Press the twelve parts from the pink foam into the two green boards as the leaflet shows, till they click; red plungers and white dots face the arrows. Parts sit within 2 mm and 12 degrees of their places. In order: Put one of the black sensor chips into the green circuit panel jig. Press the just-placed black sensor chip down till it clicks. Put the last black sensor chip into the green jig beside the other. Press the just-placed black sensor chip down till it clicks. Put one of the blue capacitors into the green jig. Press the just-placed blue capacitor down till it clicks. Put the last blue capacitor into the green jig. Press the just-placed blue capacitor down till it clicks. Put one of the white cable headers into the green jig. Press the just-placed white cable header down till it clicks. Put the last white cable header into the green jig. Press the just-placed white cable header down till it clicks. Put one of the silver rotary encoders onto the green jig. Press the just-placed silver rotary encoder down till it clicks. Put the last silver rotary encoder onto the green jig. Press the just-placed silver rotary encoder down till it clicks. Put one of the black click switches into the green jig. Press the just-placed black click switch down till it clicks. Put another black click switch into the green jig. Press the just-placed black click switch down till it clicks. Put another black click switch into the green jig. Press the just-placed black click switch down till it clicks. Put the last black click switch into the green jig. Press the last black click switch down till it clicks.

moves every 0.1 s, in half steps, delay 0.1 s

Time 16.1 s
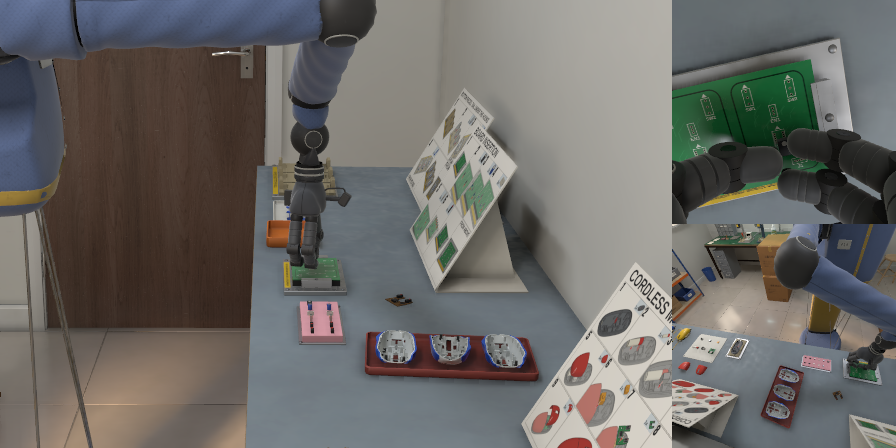C517 R489687790500600494477494403000t500487659i515511661m485507659e499548701

hold
hold
R499504504
R502510507501498499500
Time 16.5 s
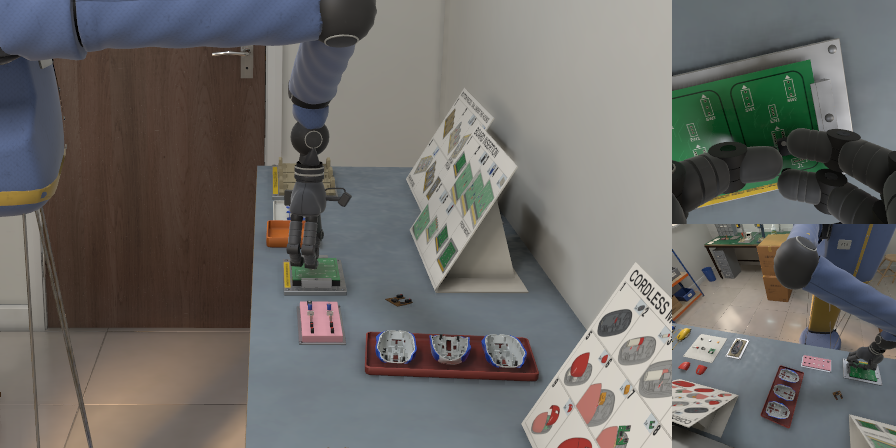C517 R489687790500600494477494403000t500487659i515511661m485507659e499548701

R500508506
R497504503
R497504503
R499504501
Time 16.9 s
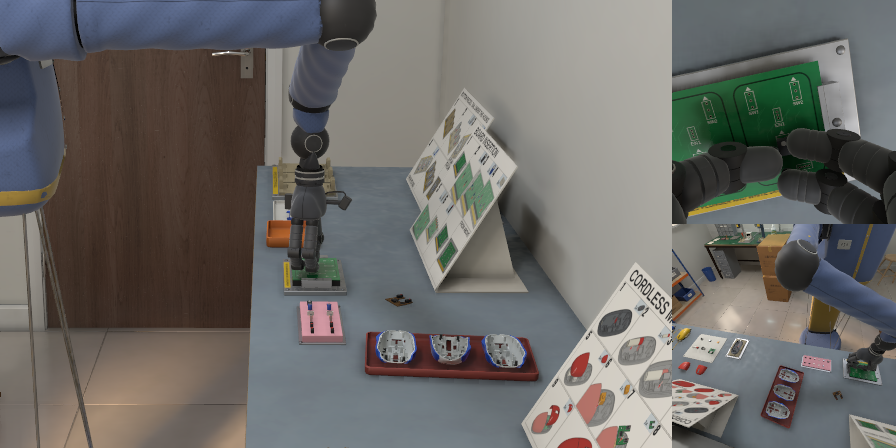C517 R490689790501600495478495403000t500487659i515511661m485507659e499549702

R499504501
hold
hold
R499500501
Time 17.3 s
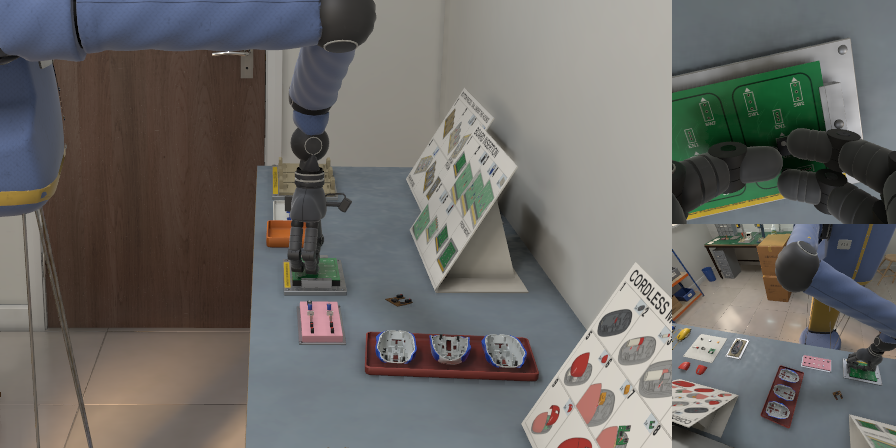C517 R490690790501600495478495403000t500487659i515511661m485507659e499550702

hold
hold
hold
R499500501500498500500t500502499i500497498
R499498501500496500500t500500501i500499500
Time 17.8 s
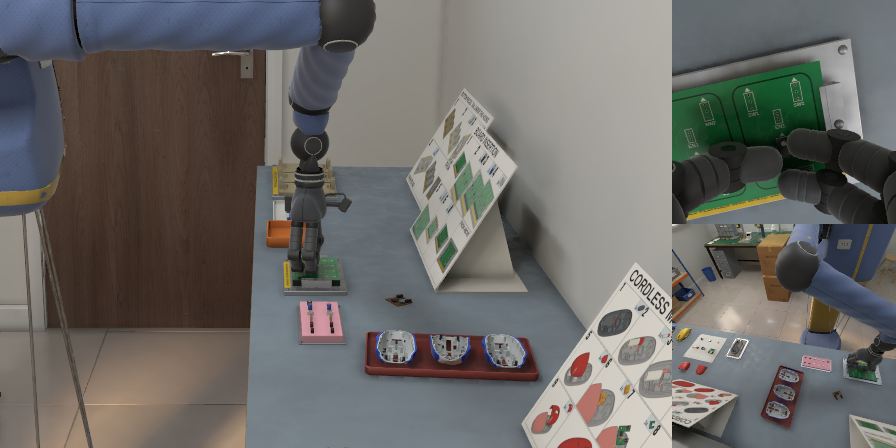C517 R490690790501600495478495403000t500487659i515511661m485507659e499550702

R499496501500498500500t500498500i500501500m500502500
R497494503500504500500t500497500i500503500m500503500
R496492504t500495500i500505500m500505500
R496490507503502503500t500496500i500505500m500508501
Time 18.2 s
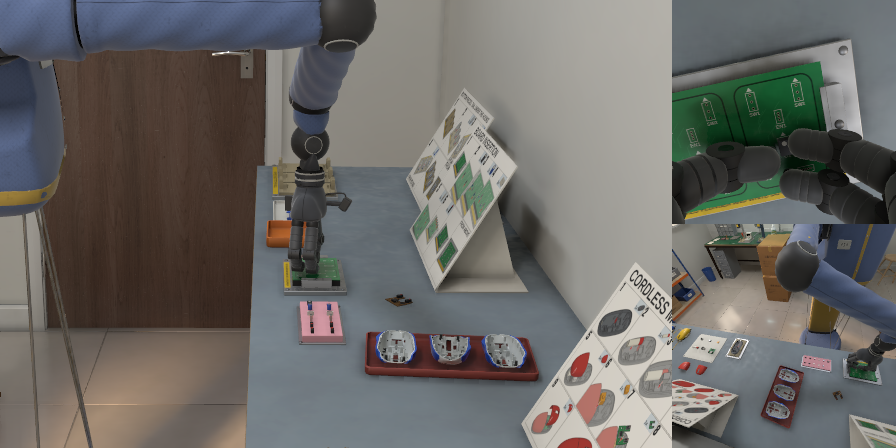C517 R490690791501600495478495403003t500485659i515513661m485509659e499550702

R495490514505500507500i500503499
R494494519507500510500
R495500517509500508500m500502501
R498502511506500505500
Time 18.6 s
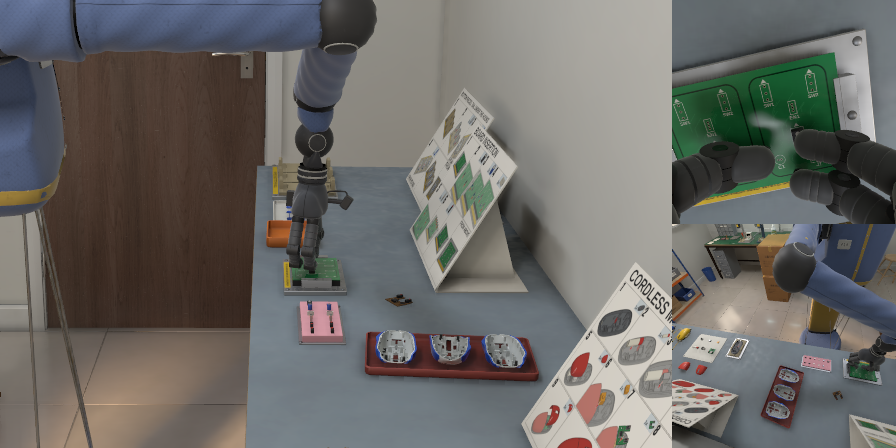C517 R489689794496600499477498403012t500482659i515516660m485516660e499551700

R497508506503500503500
R496516502m500501500
R494518497
R494522497i500501503
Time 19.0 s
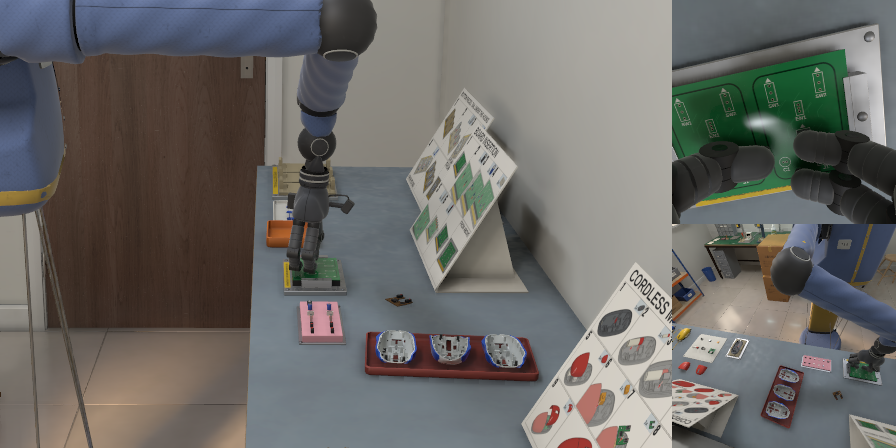C517 R489690794494600501477500403012t500482659i515515657m485516660e499553698

Ri500503505
Ri500504507
Ri500505508
Ri500505509
R497512503i500506510
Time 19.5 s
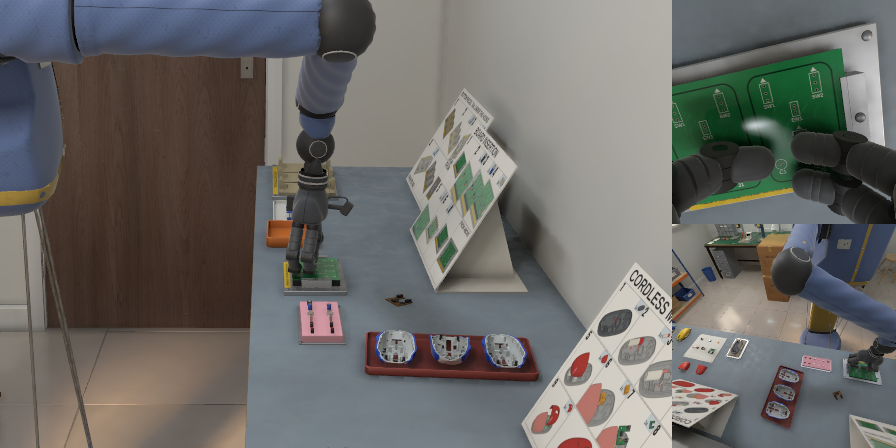C517 R488691794495600501477500403011t500482659i515514655m485517660e499554698

R499502507i500507511
R499488510i500508511
R499476507i500508509
R497468497501506501500
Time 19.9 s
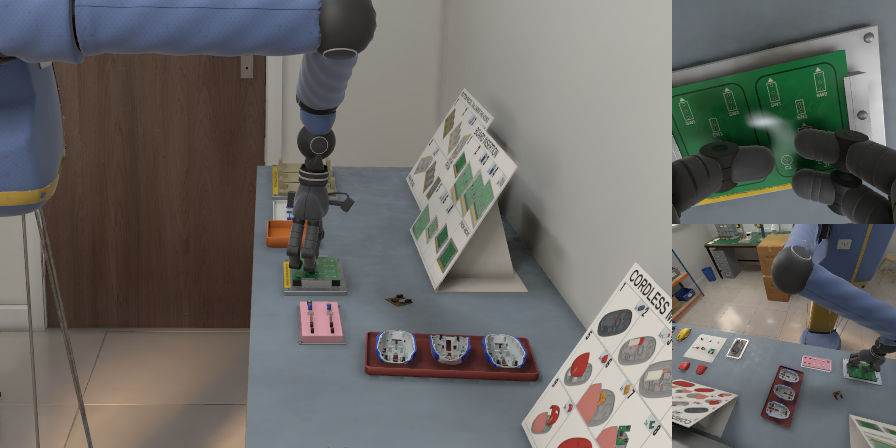C517 R489689795495600501478500403013t500482659i515517663m485517660e499553699

R498462479499522501500i500502501
R500466462497540500500i500496495
R502476445497562500500i500495494e501498433
R502484426496580502500i500496495
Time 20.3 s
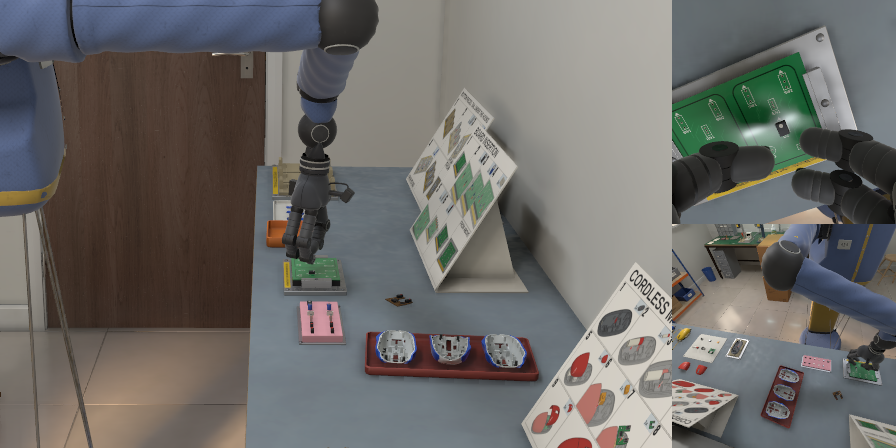C517 R489682789495600502456499410014t500482659i515519664m485517660e499550692

R505492415493592502500
R505498412492598500500
R503500411492598500500
R505504415492594500500
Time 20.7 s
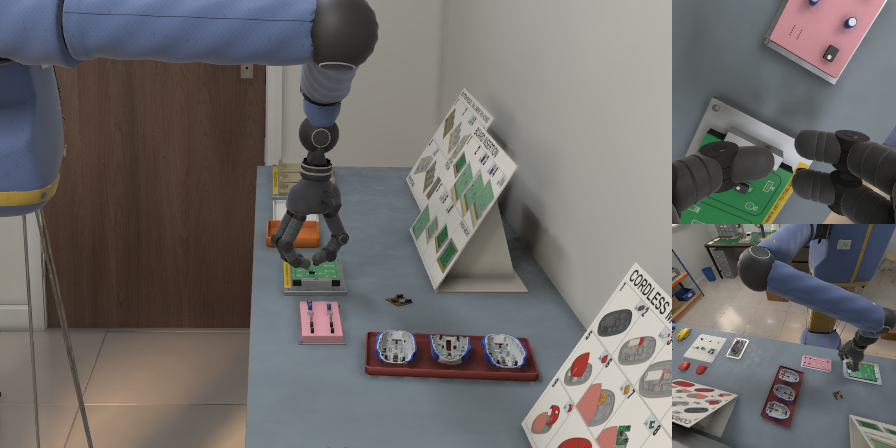C517 R490681770495600501408496461013t500482659i515517660m485517660e499553672

R502514426494582500500e487522428
R502526439494568500500e488522445
R501532460496546499500
R499534480497524500500
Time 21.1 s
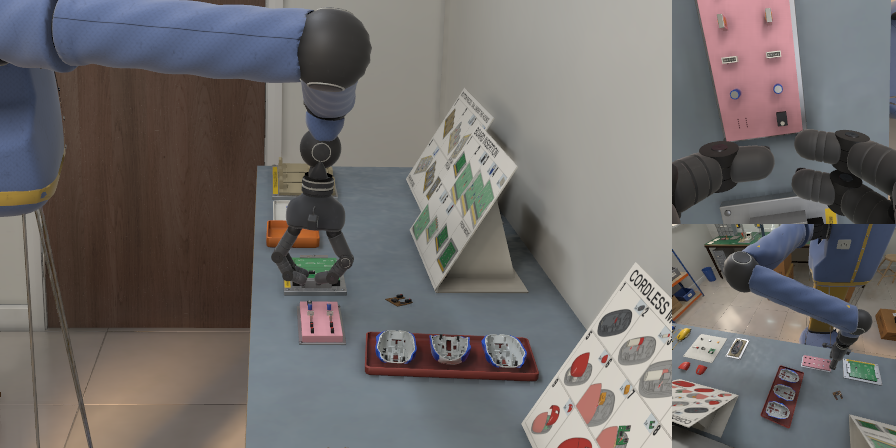C517 R491685754495600500402495518013t500482659i515517660m485517660e496558656

R500526494
R500516500500502500500
R496508502
R496502502
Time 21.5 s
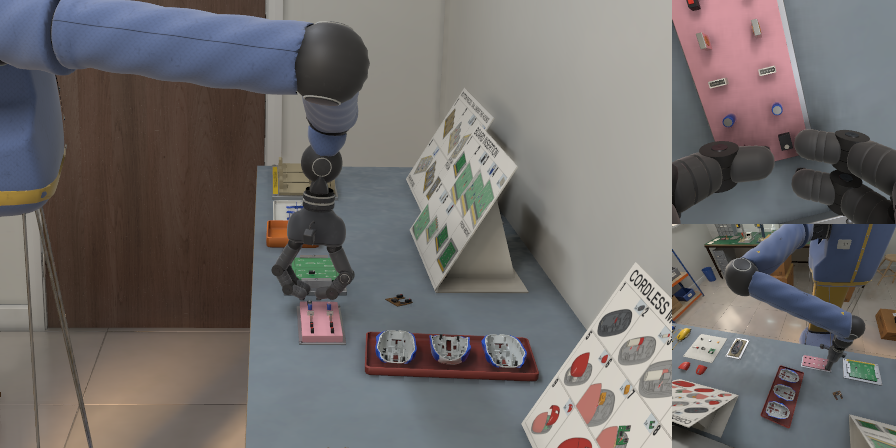C517 R492691752495600500403495525013t500482659i515517660m485517660e495563653

hold
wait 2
R499502501
R499506501
R499506501
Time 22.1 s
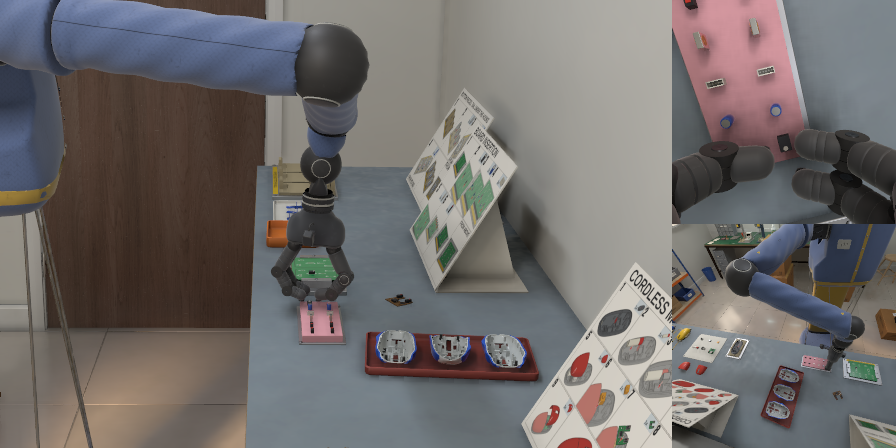C517 R491691752495600500403495525013t500482659i515517660m485517660e495563653

R499502501
hold
hold
hold
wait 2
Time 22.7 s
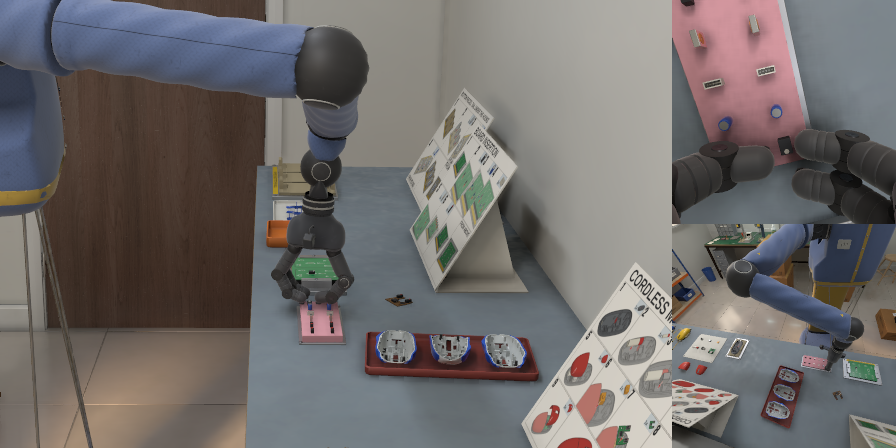C517 R492692752495600500403495524013t500482659i515517660m485517660e495564654

Rt500505500i500495500m500495500
hold
Ri500495500m500495500
Rt500504500i500495500m500495500
Rt500504500i500495500m500495500
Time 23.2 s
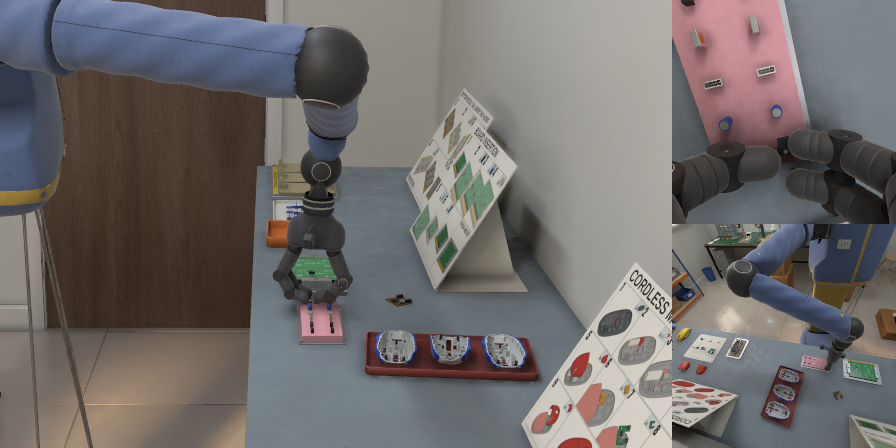C517 R492692752495600500403495524003t500486659i515512660m485512660e495564654

Rt500504499i500500499m500495500
R499496501t500501498i500497498m500500499
R497492500t500502497i500496497m500500499
R497480503i500494497m500500499
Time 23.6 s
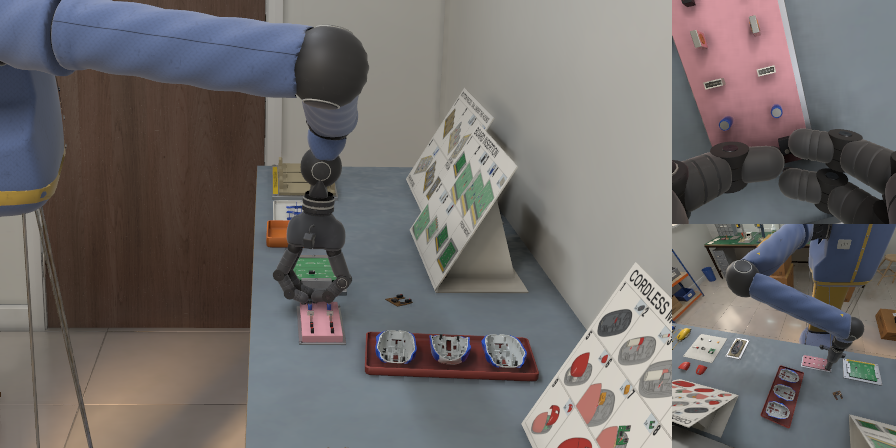C517 R492692752495600500403495524000t500488659i515512661m485508660e495564654

R499464504499502499500t500503498m500499499
R498456517499512499500
R497458538500530500500
R498468561499550499500e510498545
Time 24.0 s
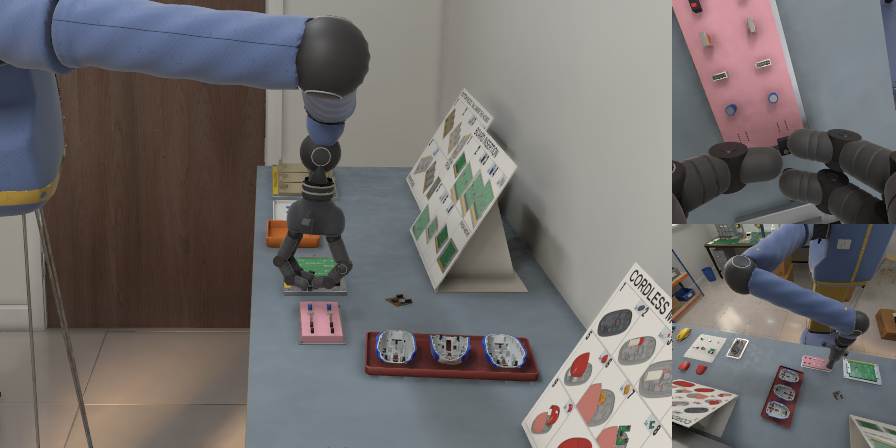C517 R492685755496600500405496531000t500488658i515512661m485508659e495560654

R500478586499570499500e514504567
R502486602499582499500
R500492606500588497500
R499496608501590499500
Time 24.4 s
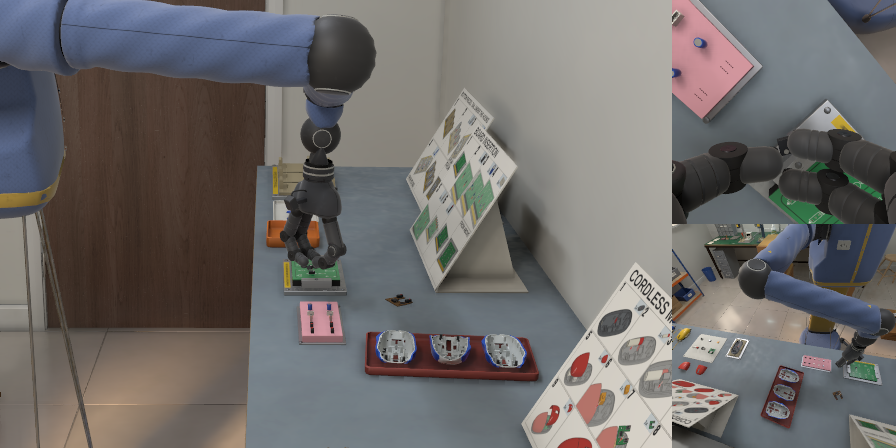C517 R492681774497600501435497576000t500488658i515512661m485507659e498562668

R498502609503592500500
R499506608503590500500e501522591
R498514593501578499500e501482591
R500518574503558497500e500464574
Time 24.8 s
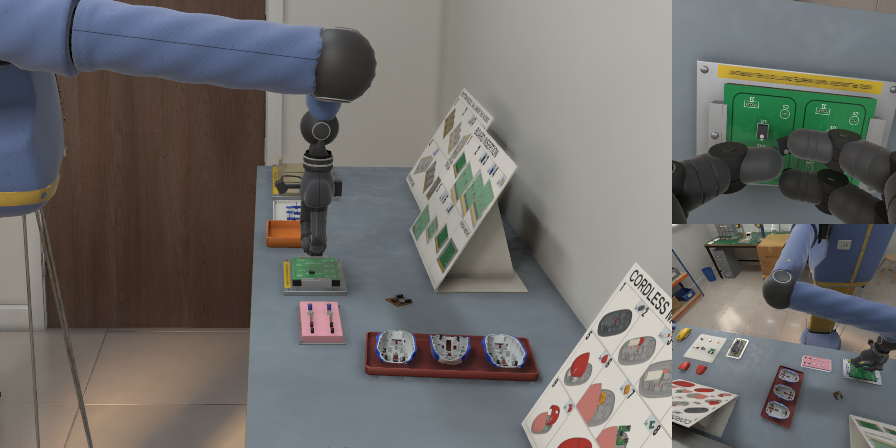C517 R492682797498600504498496600000t500488658i515512661m485507659e499568688

R498524544503536500500e499490543
R498522520503518500500
R499518504
R500510500501502499500
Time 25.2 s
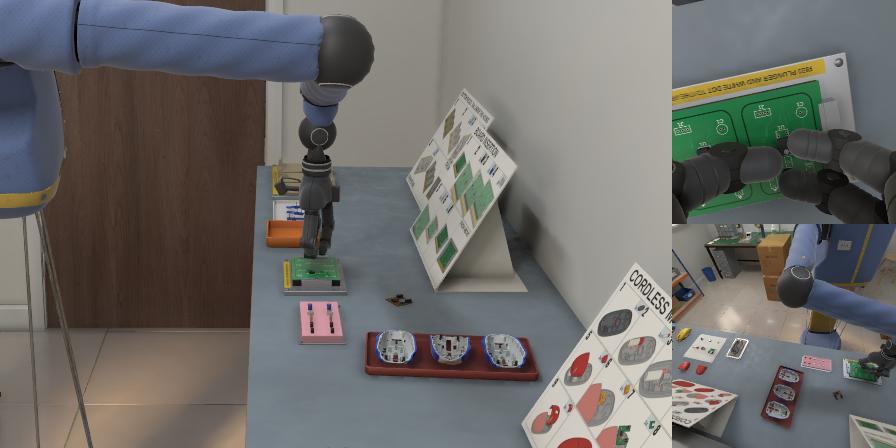C517 R492687806500600505522495597000t500488658i515512661m485507659e499565700

R499504501
R497500503
hold
hold
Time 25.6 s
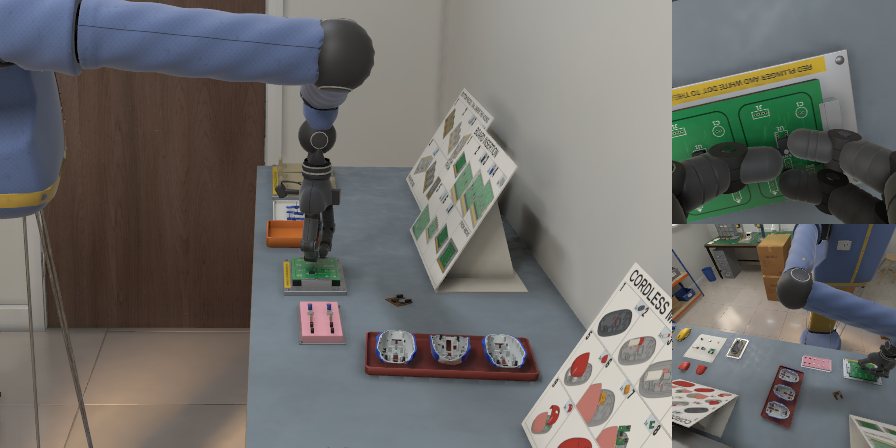C517 R493688806500600505523495597000t500488658i515512661m485507659e499566700

hold
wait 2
R497500500
R497502500499500501500
R497504500
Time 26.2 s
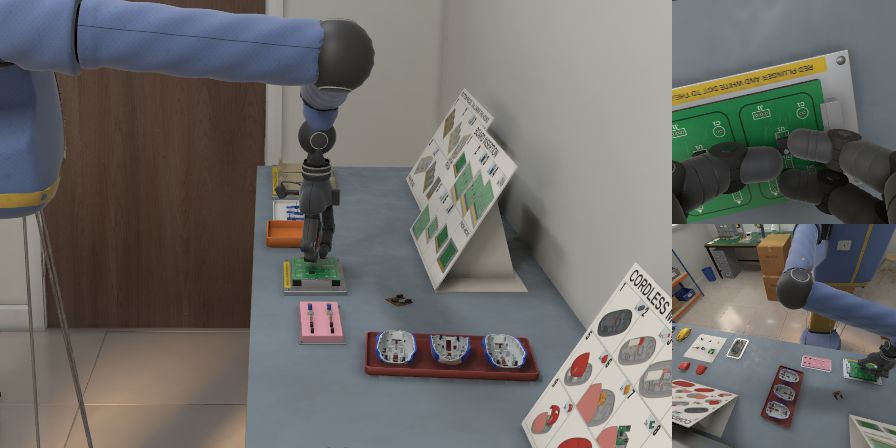C517 R493689806500600505522495597000t500488658i515512661m485507659e499566700

R497506503
R497506503
hold
R497500500
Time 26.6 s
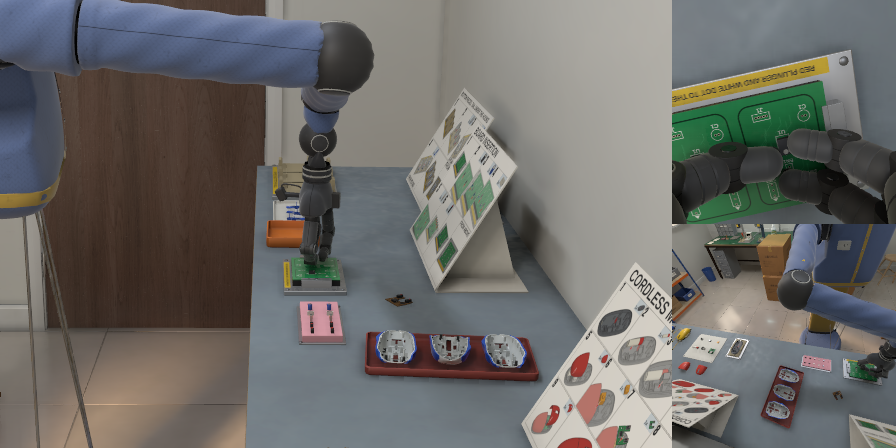C517 R492690806500600505522495597000t500488658i515512661m485507659e499568701

hold
hold
hold
Rt500503499i500494496
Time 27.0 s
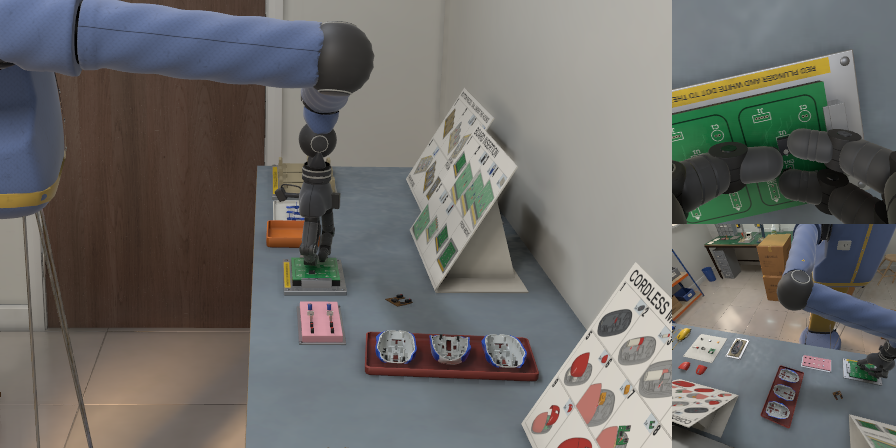C517 R492690806500600505522495597000t500488658i515512661m485507659e499568701

hold
hold
R499498501500496500500t500501499i500497498
Rt500500499i500500501
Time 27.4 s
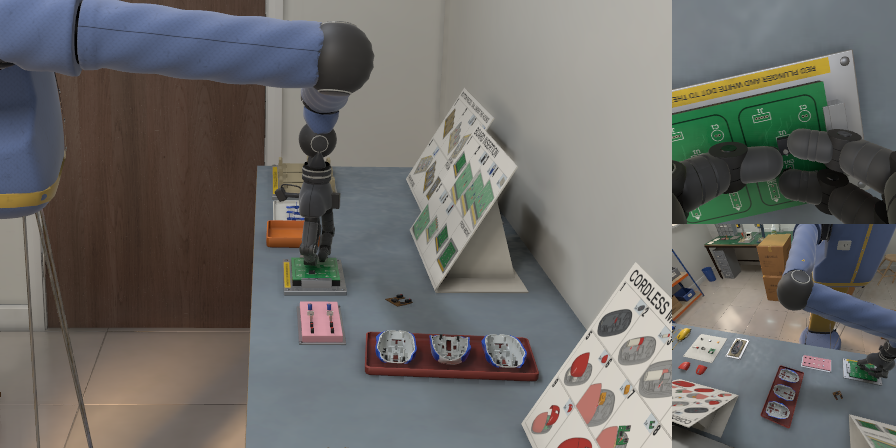C517 R492690806500600505522495597000t500487659i515512661m485507659e499568701

R499496501t500498500i500502500m500502500
R497494500500504500500t500497500i500503500m500503500
R497492500499504499500t500495500i500505499m500507500
R498492496497502497500t500496500m500507501
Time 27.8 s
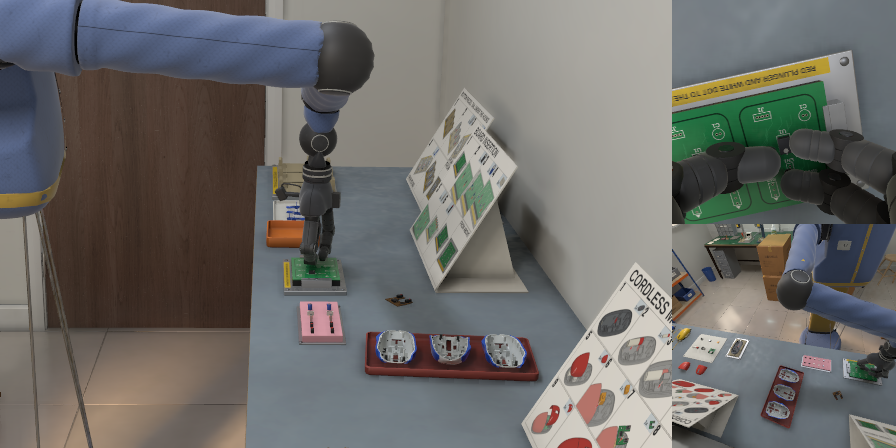C517 R492690806499600505522495597004t500485659i515514661m485509659e499567700

R500492489493500493500
R501494482491500489500m500503501
R501496484493500490500m500502501e499474518
R500502492494500495500e499472518
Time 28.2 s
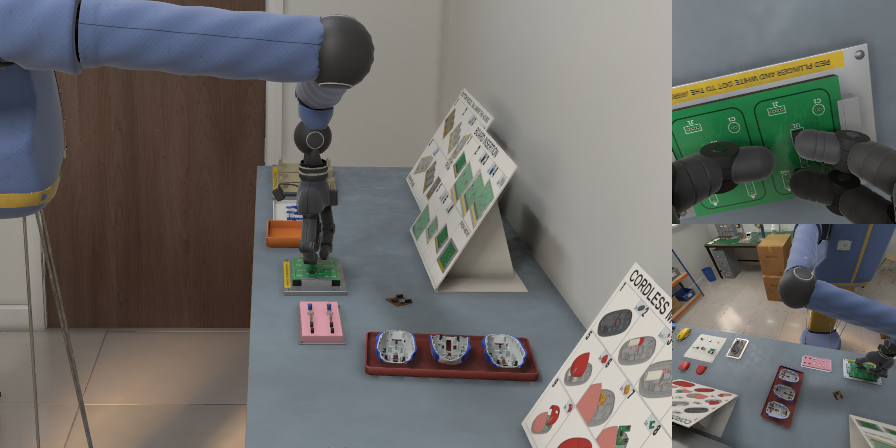C517 R493689803505600500523499597011t500482658i515517660m485515659e499565702

R499510499e498484523
R499518501e498494520
R502518504499500499500
R500522503
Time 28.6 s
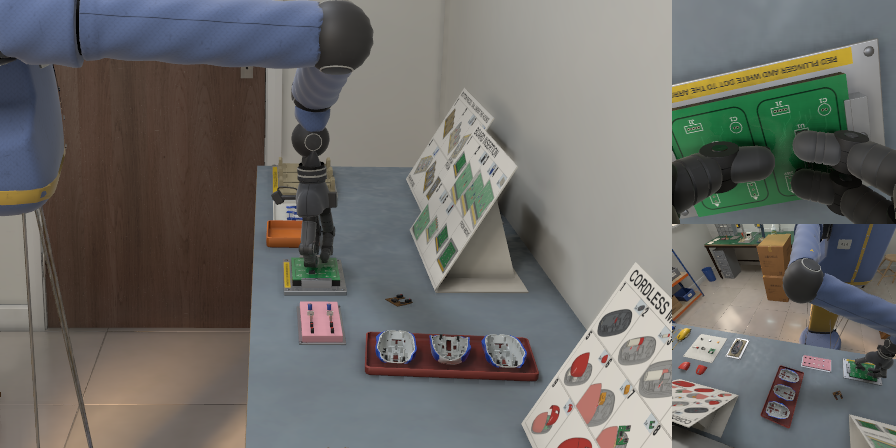C517 R493690803506600499522500597011t500482658i515515656m485516660e499560706

R500518500i500503506
Ri500504507
R500514497i500505508
Ri500507509
R498512496i500508510
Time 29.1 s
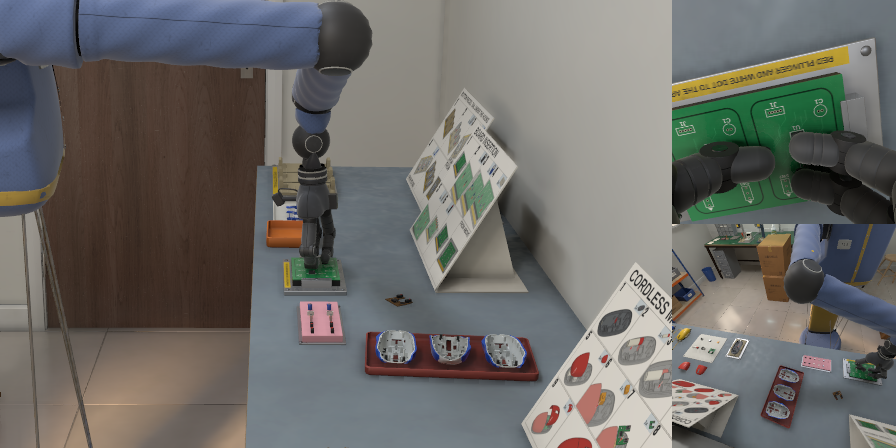C517 R493691803506600499522500597010t500482658i515513654m485516660e498561707

R497502492i500509511
R497488489i500510512
R498476490i500510510
R498466490499496499500i500508507
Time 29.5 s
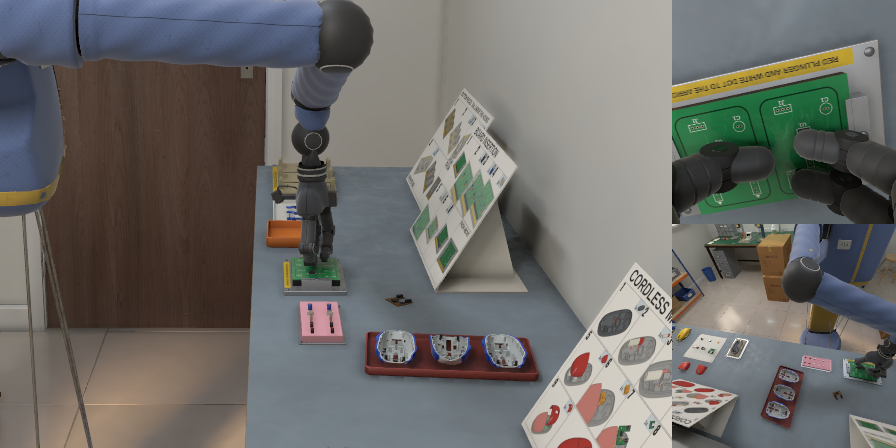C517 R493689802506600499522500597013t500482658i515518663m485516660e499559705

R496464475497482500500i500502501
R496466451497468500500i500495495e504460455
R497474424497452500500i500494493e504460430
R496484401496440502500i500495495e502466412
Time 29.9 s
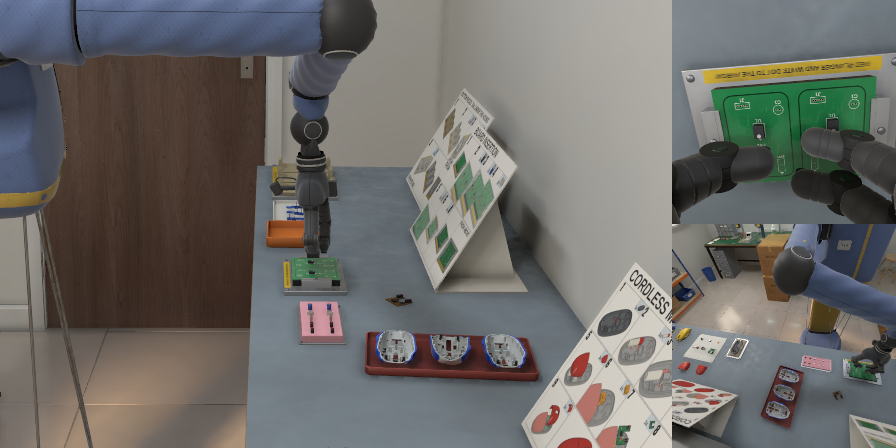C517 R493682793507600499505501600014t500482658i515520664m485516660e499553699

R498490387496430502500e498464395
R496500380496424502500e492470393
R498498381496424502500e488470392
R496502385494428503500e485478392
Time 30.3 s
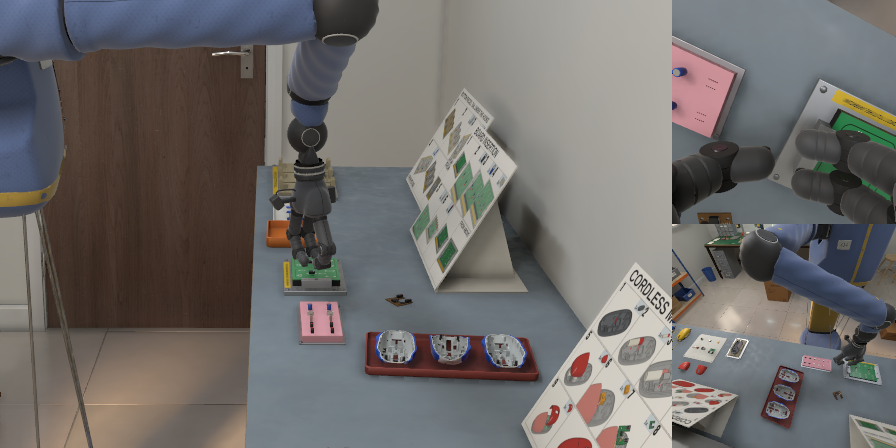C517 R493681768507600500452504588012t500482658i515517661m485516660e499544677

R496510401497438503500e483488406
R496522418497448503500
R498526446497466500500
R499526475499482499500
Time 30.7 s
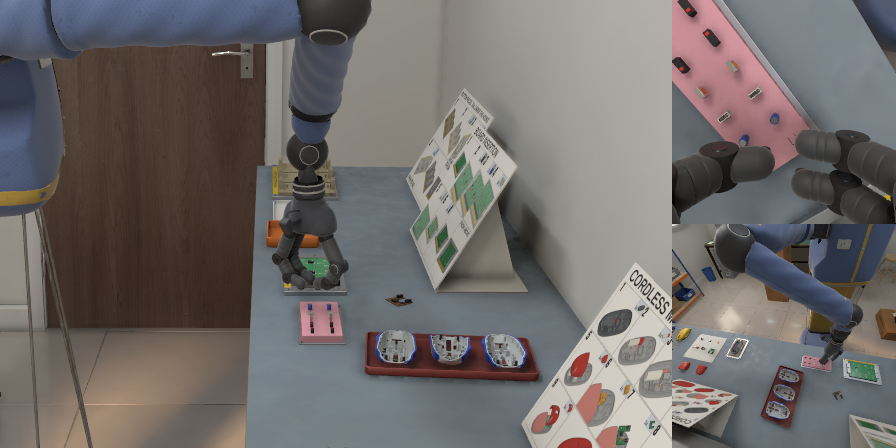C517 R492685747506600501419504559012t500482658i515517661m485516660e495541657

R498524490
R499516499
hold
hold
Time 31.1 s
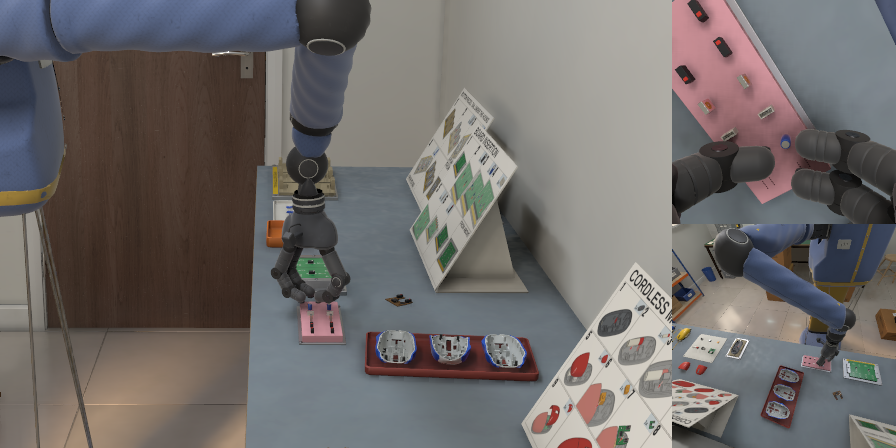C517 R492690745506600500416505555012t500482658i515517661m485516660e495544654

hold
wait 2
R499508501
R499516501
R499512501
